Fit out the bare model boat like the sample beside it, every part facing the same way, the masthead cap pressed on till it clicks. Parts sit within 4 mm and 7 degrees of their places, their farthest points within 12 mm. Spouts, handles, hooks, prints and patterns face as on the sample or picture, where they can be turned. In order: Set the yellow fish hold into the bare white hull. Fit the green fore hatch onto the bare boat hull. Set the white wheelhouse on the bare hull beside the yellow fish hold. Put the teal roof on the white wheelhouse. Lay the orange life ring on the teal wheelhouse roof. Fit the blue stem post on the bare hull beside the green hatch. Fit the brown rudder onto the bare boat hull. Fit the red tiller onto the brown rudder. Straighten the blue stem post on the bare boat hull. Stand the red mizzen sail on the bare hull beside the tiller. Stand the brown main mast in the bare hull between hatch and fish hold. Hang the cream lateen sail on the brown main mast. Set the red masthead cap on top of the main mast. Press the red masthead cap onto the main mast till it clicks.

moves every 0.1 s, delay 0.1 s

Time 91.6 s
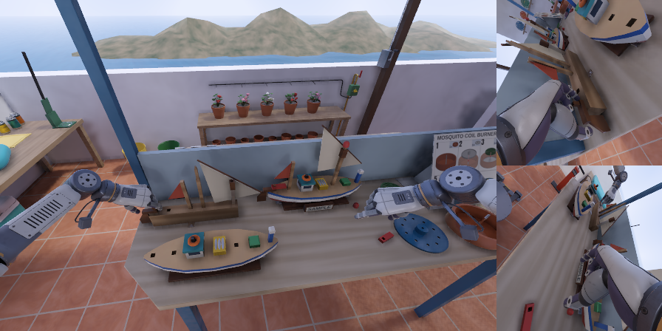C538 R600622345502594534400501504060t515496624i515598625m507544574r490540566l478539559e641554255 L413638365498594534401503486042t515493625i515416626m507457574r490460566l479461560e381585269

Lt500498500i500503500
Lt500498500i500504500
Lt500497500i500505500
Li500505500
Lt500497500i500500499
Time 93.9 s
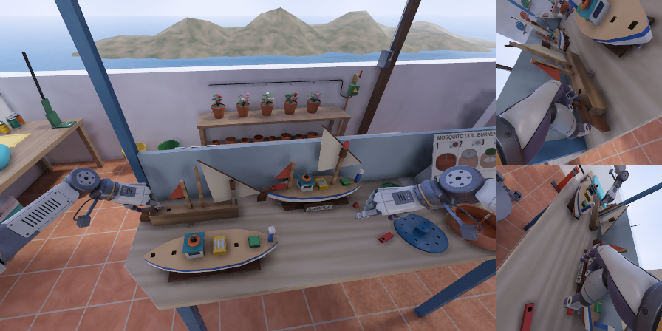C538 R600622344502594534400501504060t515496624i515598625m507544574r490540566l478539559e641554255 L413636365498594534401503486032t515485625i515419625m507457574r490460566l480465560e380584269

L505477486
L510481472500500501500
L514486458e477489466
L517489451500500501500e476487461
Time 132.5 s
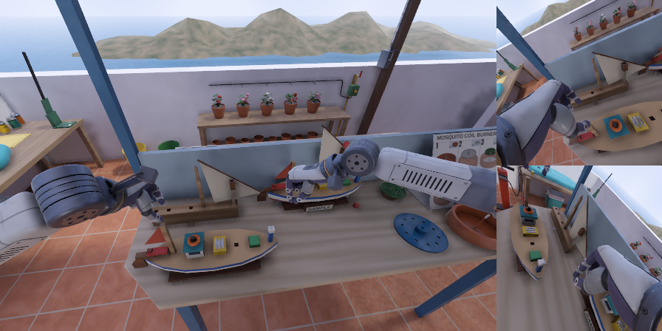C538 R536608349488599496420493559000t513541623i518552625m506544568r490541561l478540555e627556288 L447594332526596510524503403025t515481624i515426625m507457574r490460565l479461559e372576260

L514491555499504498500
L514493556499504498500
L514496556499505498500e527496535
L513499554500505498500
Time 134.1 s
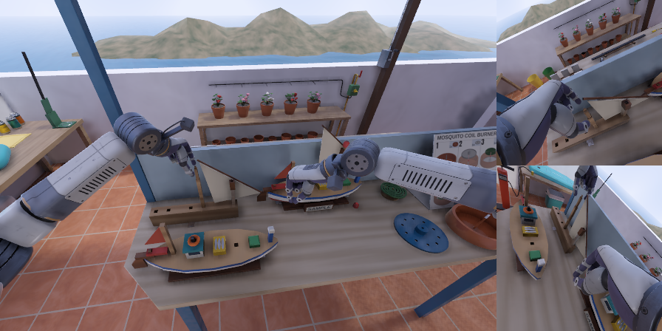C538 R536608349488599496420493559000t513541623i518552625m506544568r490541561l478540555e627556288 L458595372531595504513500401024t515480624i515426625m507457574r490460566l479461560e393577287

L503515500i500505500
L504517500t500496500i500505500
L504516500i500505500
L503513500t500496500i500505500
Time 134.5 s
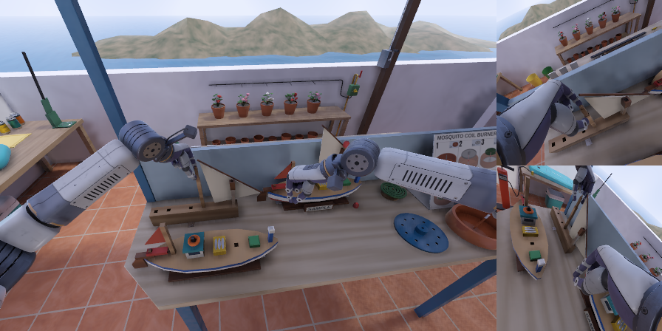C538 R536608349488599496420493559000t513541623i518552625m506544568r490541561l478540555e627556288 L459600372531595503513500401015t515475624i515433626m507457574r490460566l479461560e394579286

L502510500t500496500i500505500
L501508500t500496500i500505500
Lt500496500i500506500
L500502500t500496500i501506500
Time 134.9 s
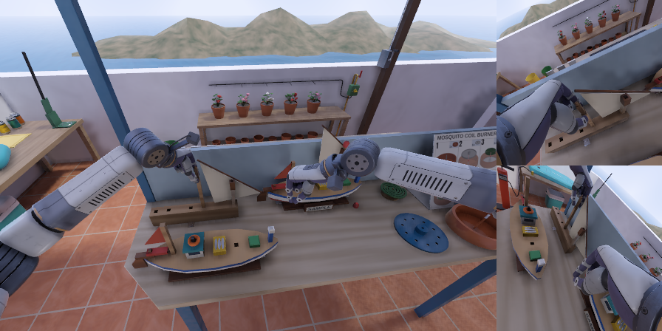C538 R536608349488599496420493559000t513541623i518552625m506544568r490541561l478540555e627556288 L460604372531595504513500401007t515470624i515439626m507457574r490460566l479461560e394581285

Lt500496500i501506500
Lt500496500i501506500
Rt501502499 Lt500496500i501506499
Lt500497499i500504498
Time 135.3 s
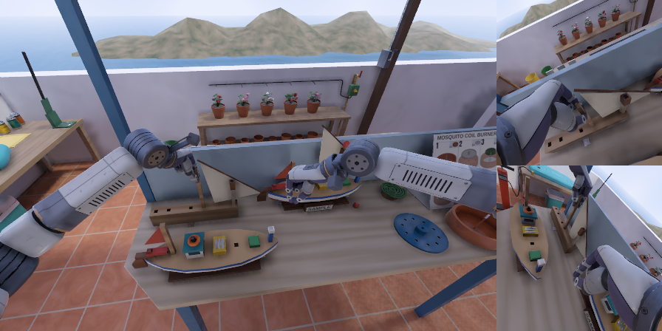C538 R536608349488599496420493559000t513541623i518552625m506544568r490541561l478540555e627556288 L460604372531595504513500401001t515466625i516445626m507457574r490460566l479461560e394582285

Ri500498499 Lt501492497i501508496m500500498r500500498l500500498
Rt501503499 Lt501487495i502512495m500500497r500500497
Lm500500497l501500497
Lm500500497r500500497
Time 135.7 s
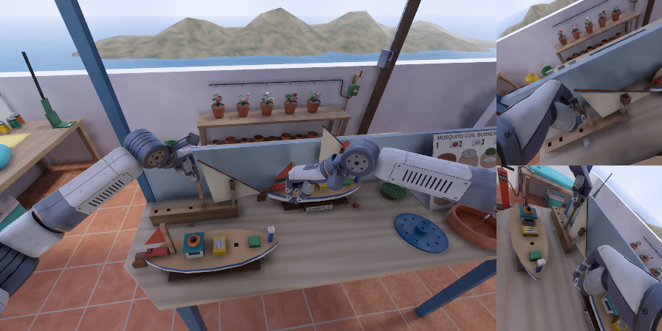C538 R536608349488599496420493559000t514541623i518552625m506544568r490541561l478540555e627556288 L460604372531595504513500401000t515465624i516446625m507457572r490460563l479461558e394582285

Li502512495m500500497r500500497l501499498
Rt501498501i500502501m500500506r500499505l500499505 Lm500500497r500500497l500500498
Lt502489497m500500497r500500497l500500498
Ri499501501 Ll501501501
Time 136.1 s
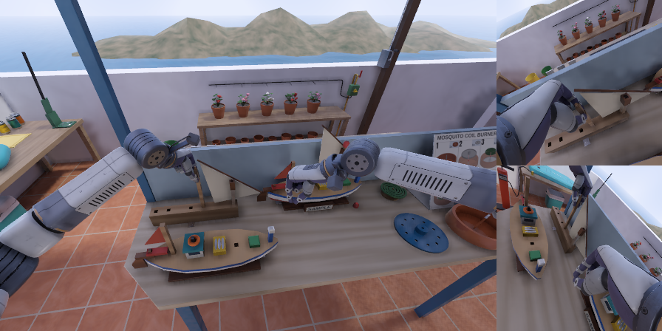C538 R536608349488599496420493559000t514540623i518553626m506543572r490540564l478540558e627556288 L460604372531595504513500401000t515465624i516446625m507456568r491460560l479460555e394582285

Rt500501500i499499500 Li502512496
hold
Rt500497500i500498499
Rt502510496i502486494m500500498r500500499l501500499 Ll501501501
Rt504523489i505474487m500500497r500500497l501500497
Rt504526488i505474486m500500497
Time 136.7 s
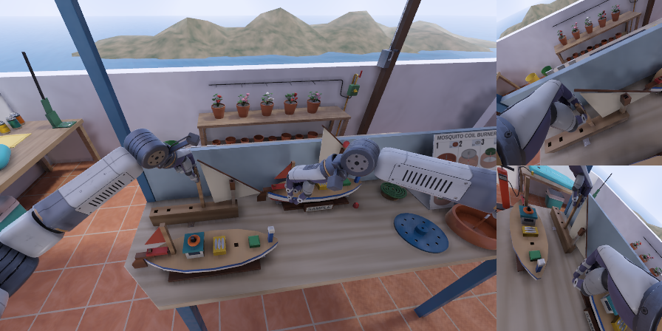C538 R536608349488599496420493559000t514539623i518550625m506544574r490540566l478539560e627556288 L460604372531595504513500401000t515466624i516447625m507456566r491460559l480461556e394582285

Rt503516493i503483492m500500497r500500497l501500497
Rt503507497i502492497m500500497r500500497l501500498
Rt502498500i501501500m500500497r500500497l500500498
Ri501501500m500500497r500500497l500500498
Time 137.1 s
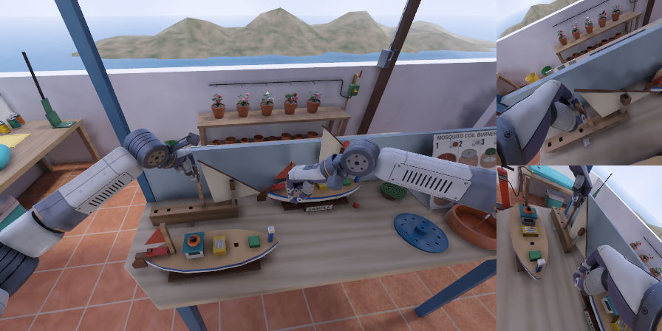C538 R536608349488599496420493559000t513540623i517549625m506544570r490540562l479539556e627556288 L460604372531595504513500401000t515466624i516447625m507456566r491460559l480462556e394582285

Rm500500497r500501498l500501498
Rm500500499l500501499
Rt502512495i502487495m500500501r499501501l500501500 L500499501
Rt504524489i505476487m500500501r499501500 L500495502
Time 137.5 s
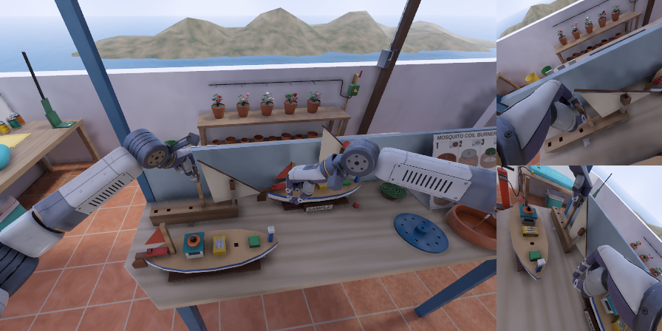C538 R536608349488599496420493559000t514539623i519550625m506544566r491541559l479540554e627556288 L460604372531595504513500401000t515466624i516447625m507456566r491460559l480462556e394582285

Rt504526487i504474485m500501498r500501498l500501498 L500489503
Rt504516493i502484491m500500497 L500483502
Rt505506498i503493497m500500497r500501497 L501479500
Rt505497501i502502501m500500497l500501498 L503475496e498486504
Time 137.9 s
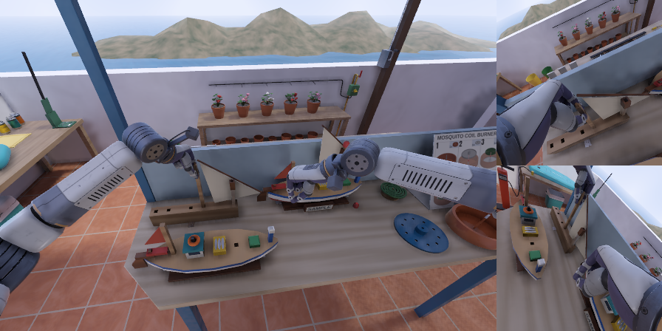C538 R536608349488599496420493559000t509543621i517547623m506544565r490542557l478542552e627556288 L460600373531595504513500401000t515466624i516447625m507456566r491460559l480462556e395580286

Rt504495501i501504502m500501498r499501499 L508472490
Rm500500501r500501501l500499501 L517471478
Rm500500503r500500503l501498503 L527474466
Rt502511496i502487494m500499504r500499503 L533477458
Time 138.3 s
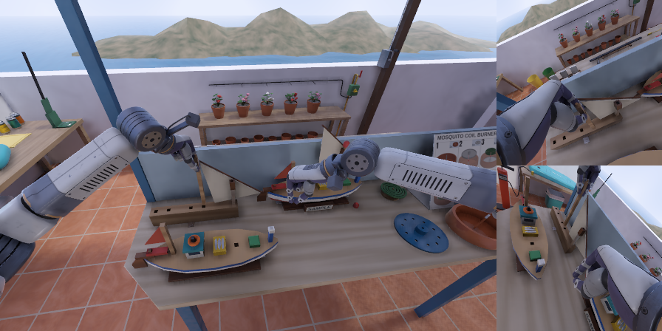C538 R536608349488599496420493559000t513538622i519551626m506544564r490543557l478541551e627556288 L464589367531595504513500401000t515465624i516447625m507456566r491460559l480462556e395575288

Rt503524490i504475486m500500502 L535481457500500500500
Rt504528486i503472482m500500499r500500499l500501499 L536487456
Rt504517492i501483490m500500497r500501497l500501498 L536494455
Rt505503499i502499500m500500497 L536502455e513501509
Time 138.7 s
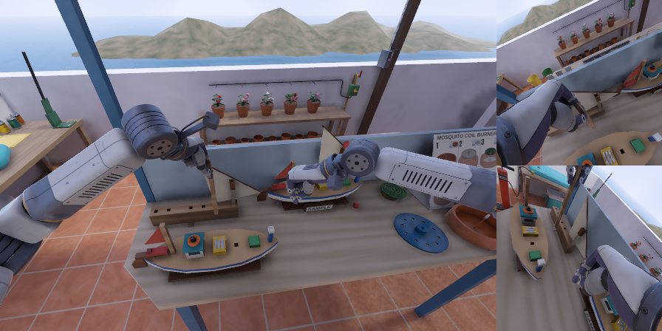C538 R536608349488599496420493559000t510551617i520535617m506544565r490542558l478541553e627556288 L478583350531595504513500401000t515465624i516447625m507456566r491460559l480462556e397574291

Rt504493504i500510505m500500497r500501498l500501498 L535508456
Rt503488505i500514506r500501498l500501498 L530515463
Ri499512506m500501501r499500500l501500500 L522521472500499500500
Rm500500503r500499502l501499502 L512522485
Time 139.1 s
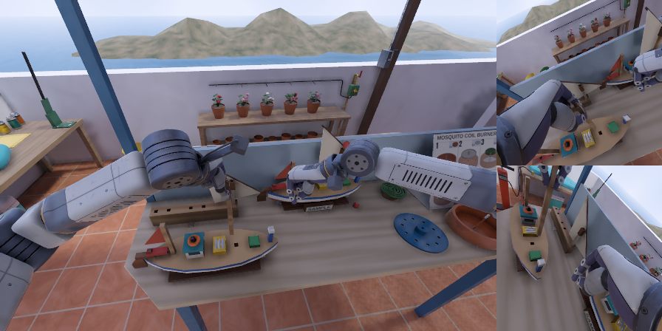C538 R536608349488599496420493559000t510547619i520542621m506544562r490543555l478542550e626556288 L490586334531595504513500401000t515465624i516447625m507456566r491460559l480462556e403575294

Rm500500504r500499503l501499503 L505519493499500500500
Ri501507502m500499503r500499503l500499503 L500511499
Rt503493502i501506502m500500503l500499502
Rr500500502
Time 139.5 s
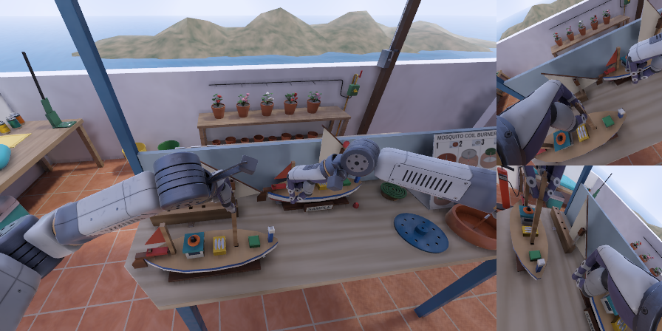C538 R536608349488599496420493559000t510542620i520546624m506544566r490542559l478541554e627556288 L492592331531595504514500401000t515465624i516447625m507456566r491460559l480462556e405580293

Rt502497501m500500501r500500501 L501500500
Rl501500501
L500501500501499500500
Rt502505499i501498499m500500501r500500501 L500501500501497500500
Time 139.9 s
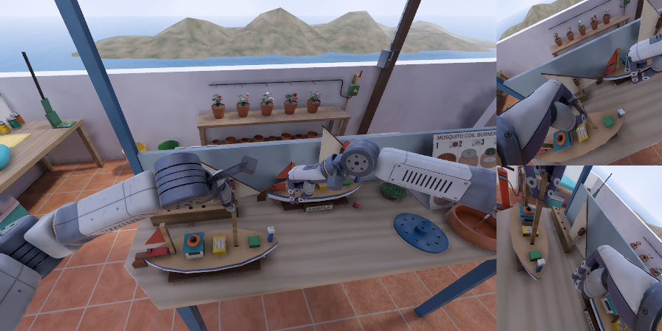C538 R536608349488599496420493559000t511539621i520547624m506544568r490541560l479540555e626556288 L492593331531595504514500401000t515465624i516447625m507456566r491460559l480462556e404580293

Rt503518493i503485492m500500501r500499500 L500502500501496499500
Rt504521491i504483490m500500497r500501497l500501498 L501502500
Rt504510496i504493496m500500497r500501497 L500503500500498500500
Rt504497501i503507503m500500497r500501497l500501498 L500501500
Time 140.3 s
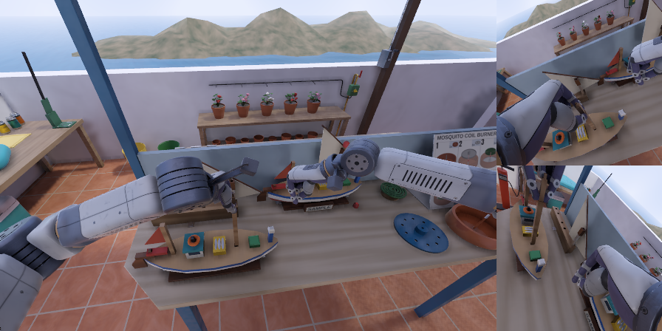C538 R536608349488599496420493559000t509549618i519536619m506544567r490542559l478541554e626556288 L492593332531595506517501402000t515465624i516447625m507456566r491460559l480462556e405580293

Rt503489504i502514507m500500497r500501497l500501498
Rm500501499r500500499l500500499
Rm500500501r500500501l501499501
Rt502505499i500493497m500500503r500499503l501499502
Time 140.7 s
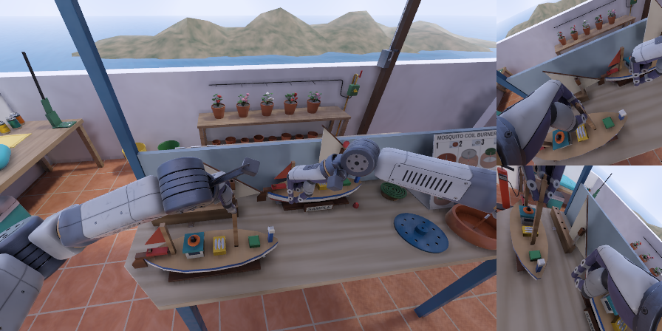C538 R536608349488599496420493559000t512540621i522550626m506544564r490542557l478541552e627556288 L492593331531595506518501402000t515465624i516447625m507456566r491460559l480462556e405581294

Rt503519492i502479489 L500502500
Rt505529486i504471482m500501500r499500500 L500504499
Rt505519491i505481489m500500497r500501497l500501498 L500505499
Rt505505498i502497498m500500497 L500504500
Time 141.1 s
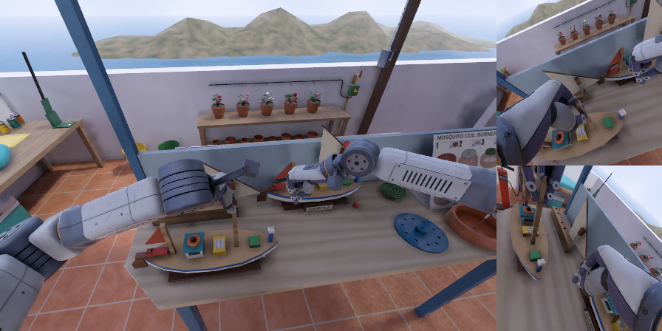C538 R536608349488599496420493559000t509552616i520533617m506545566r490542559l479541553e627556288 L493594331531595506518501402000t515465624i516447625m507456566r491460559l480462556e405581293

Rt503493504i501512506m500500497l500501498 L500505500
Rt503487506i501517507m500501497r499501498l500501498 L500506500
Rm500501500r499500500l501500500
Rm500499503r500499502l501499502
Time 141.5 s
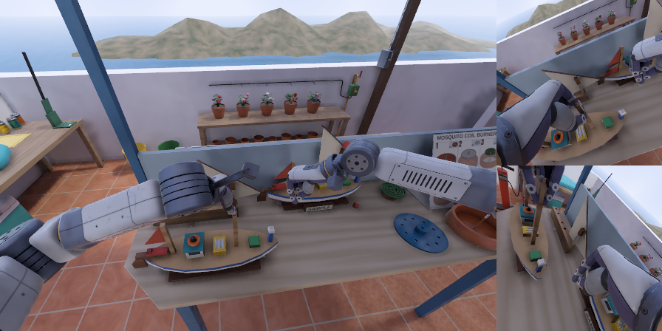C538 R536608349488599496420493559000t509546620i520542621m506545562r490543556l478542550e627556288 L493595331531595507518501402000t515466624i516447625m507456566r491460559l480462556e405582293

Rt502494503m500499504r500499503l501498503
Rm500499504r500499503
Rt502512496i501488496l500499502
Rt504525489i503476488m500500501l500500501 L499506500
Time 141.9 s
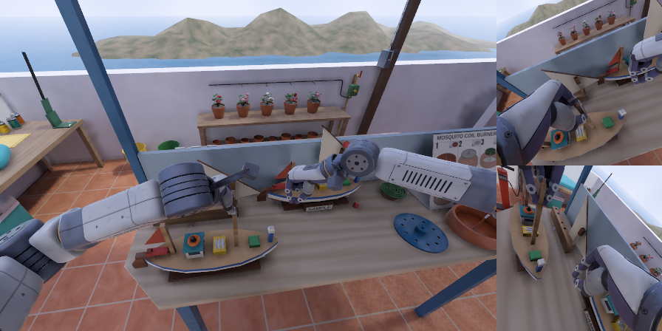C538 R536608349488599496420493559000t511539623i522549624m506544567r490541559l479540553e627556288 L493595331531595507518501402000t515466624i516447625m507456566r491460559l480462556e405582293

Rt505528485i501474485m500500498r500501499l500501499 L499508500
Rt505516491i503485491m500500497r500501497l501501498 L500509500
Rt505505499i504496497m500500497l500501498
Rt504495504i502506502m500500497r500501497l500501498
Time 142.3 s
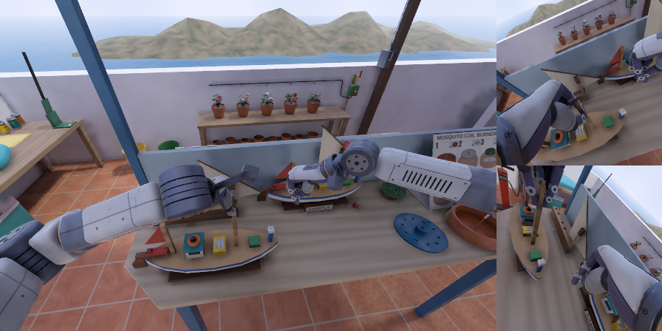C538 R536608349488599496420493559000t509554616i520533617m506545565r490542558l479541553e627556288 L492596331531595507518501402000t515466624i516447625m507456566r491460559l480462556e405582293

Rt503489506i501513505l500501498 L500504501
Rt503488506i501514506m500501498
Rm500500501r500500501l501499501
Ri500506502m500499503r500499503l501499503 L500507500500500500500
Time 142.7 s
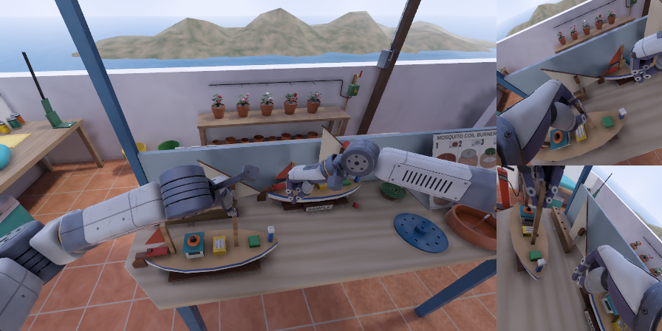C538 R536608349488599496420493559000t509545622i521544621m506545562r490543555l478542550e627556288 L492597332531595507518501402000t515466624i516447625m507456566r491460559l480462556e405583293

Rm500499504r500499503 L500510500
Rm500500503r500499503l500499502 L500512500
Rt503511496i502490496m500500502l500499502 L500512500
Rt504524489i505477488l500500501 L500513500
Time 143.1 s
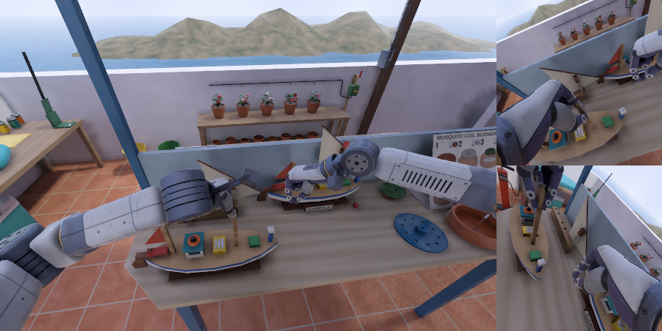C538 R536608349488599496420493559000t511540624i521548623m506544567r490541559l478540554e627556288 L493598332531595507518502402000t515466624i516447625m507456566r491460559l480462556e405584292

Rt505528484i503476485m500500498r500501498l500501499 L500514500
Rt504516491i505486491m500500497l501501498 L500514500e497503497
Rt504504499i505496497m500500497r500501497l500501498 L500512500
Rt503496504i503505502m500500497l500501498 L500510500499500500500l500501502
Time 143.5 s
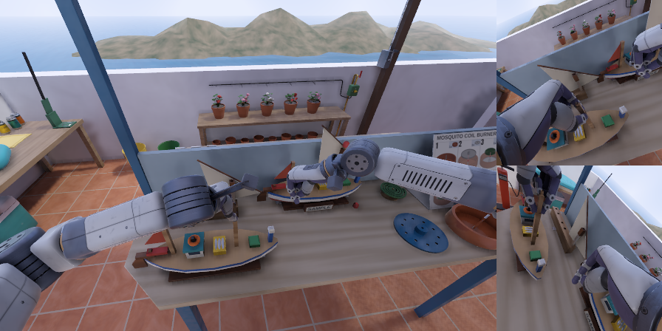C538 R536608349488599496420493559000t509553618i520535616m506545565r490542558l479541553e627556288 L493601332532595508518502402000t516466624i516447625m507456566r491460559l480462556e404585291

Rt502489507i502512505r499501498l500501498 Lt501492498
Rt502489506i502513505m500501498r499501498
Ri501510504m500500501r500500501l501499501 Ll501501501
Rm500499503r500499503l501499502
